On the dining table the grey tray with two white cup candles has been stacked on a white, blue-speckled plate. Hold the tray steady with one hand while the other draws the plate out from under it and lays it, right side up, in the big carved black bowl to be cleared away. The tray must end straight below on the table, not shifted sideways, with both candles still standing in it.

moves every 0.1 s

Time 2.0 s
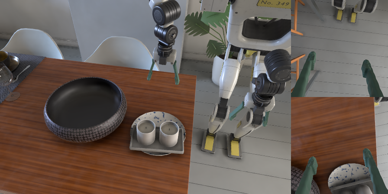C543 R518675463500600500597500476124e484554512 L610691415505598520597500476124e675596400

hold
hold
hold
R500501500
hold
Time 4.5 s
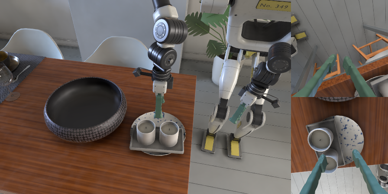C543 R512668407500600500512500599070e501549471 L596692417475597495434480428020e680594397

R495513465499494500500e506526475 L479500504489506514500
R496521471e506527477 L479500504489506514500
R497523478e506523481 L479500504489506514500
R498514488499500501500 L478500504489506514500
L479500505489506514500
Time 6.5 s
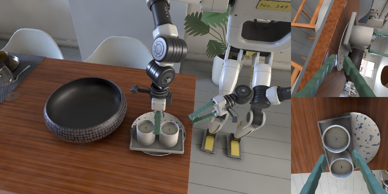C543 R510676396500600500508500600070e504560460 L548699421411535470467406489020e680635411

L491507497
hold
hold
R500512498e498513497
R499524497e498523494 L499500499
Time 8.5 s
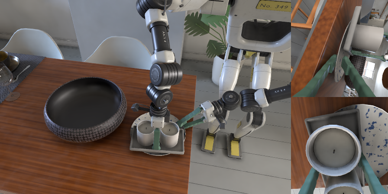C543 R510698395500600500508500600086e505576455 L536702416411535471467406489012e671639419

hold
hold
R501502501
hold
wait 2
L500498500
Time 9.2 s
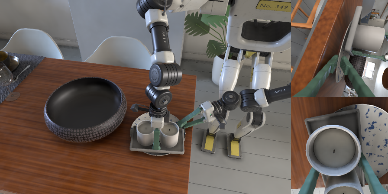C543 R510698395501600501508499600086e505576454 L536702416411535471467406489005e671640419

L500499500
L500500501
R500501501 L501501501
R500499500 L501502501
R500497500
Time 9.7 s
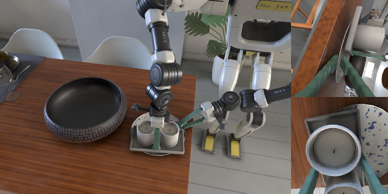C543 R510698395500600500508500600086e505576455 L536703416411534470467406489005e671640420

R500494500
R500492500
R501490499
hold
hold
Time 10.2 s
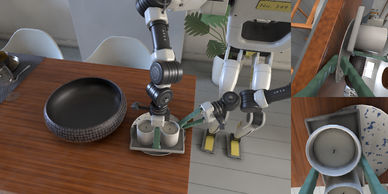C543 R510697395500600500508500600086e505575455 L536703416411534470467406490005e671640420

hold
hold
hold
hold
L502500501
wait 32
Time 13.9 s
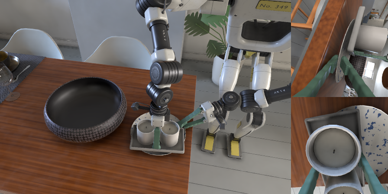C543 R510697395500600500508500600086e505575455 L536703416411535471467406489005e672640420

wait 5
L504500504
L508500509
L514500516
L518500521e516511499
L522500527
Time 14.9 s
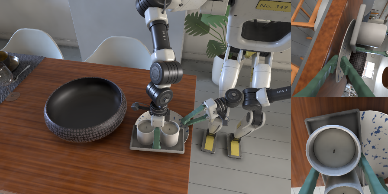C543 R510697395500600500508500600086e505575455 L541703422411535470467406489005e676642419

L525500531
L527500533
L527500532
L527500532
L527500533e517516508
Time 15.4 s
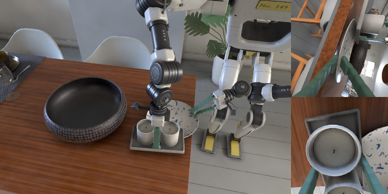C543 R510697395500600500508500600086e505575455 L555703438411535470467406489005e683648419

L527500533e520521512
L527500532e522525516
L525500530e522524518
L521500526500501501518e522523519
L513500515e515515513
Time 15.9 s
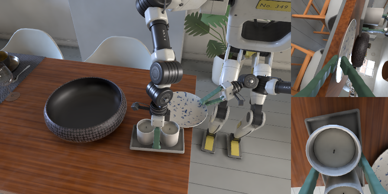C543 R510696395500600500508500600086e505575455 L568703454411534471467406490005e694660428

hold
R500496500 L501500500
hold
hold
hold
hold
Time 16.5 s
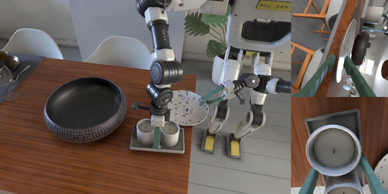C543 R510697395500600500508500600086e505575455 L569703455411534471468406490024e696661429

hold
hold
L499499501
hold
L500499500
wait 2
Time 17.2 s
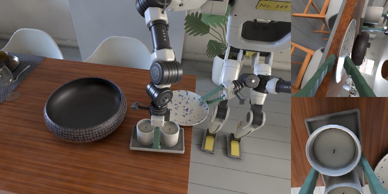C543 R510697395500600500508500600086e505575455 L569703455411534471468406490024e695661429

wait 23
R500500501 L498501500
R500505501 L496502499500500501500
R499508501 L495502499499500502500
R499507501 L496502499499500502500
R500506501 L497502499499500502500
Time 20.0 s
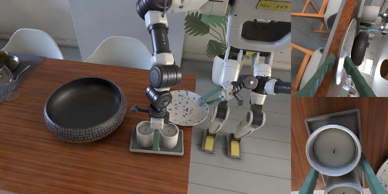C543 R510700395500600500508500600086e505577454 L567704455410532471469405490024e694662430

R500504501 L497502499
R500502501 L497501500500500501500
R500501501 L497500500500500502500
R501500500
R501500500 L500501500
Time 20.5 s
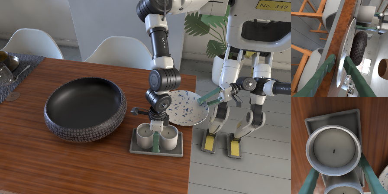C543 R510704395500600500508500600086e506579454 L566705454409529470472404491024e694663432

hold
R500499501500500500490 L500500501500500500476
R500499501500500500490
R500499501500500500490
hold
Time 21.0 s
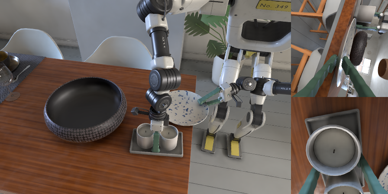C543 R510704395500600500508500600076e506579454 L566705454409529470472404491007e694663432

R500500500500500500496
hold
R500500500
hold
hold
hold
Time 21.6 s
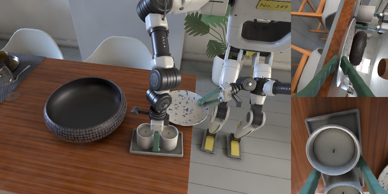C543 R510704395500600500508500600072e506579454 L566705454409529470473404491005e694663432

R500493500 L500493500
R500485500 L499485499500501500500
R500474500 L494476498500504503500
R500466501500500500497e496481508 L490470497500507507500e500484480
R500457500e495477510 L488467495500509510500e499481478
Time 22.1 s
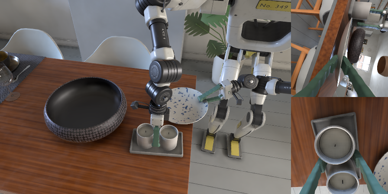C543 R510694395500600499508501600072e504573456 L564697454407528476473404492005e694658426

R498454501500499500472 L485467494500509510500e498481480
R489459505497497499500 L482471493500509510500e496483484
R478469509493495497500 L479474492500508509500e492484487
R466479514489493495500 L475478490500508509500e489486490
R459486516486491495500 L472480488500508509500e486488494
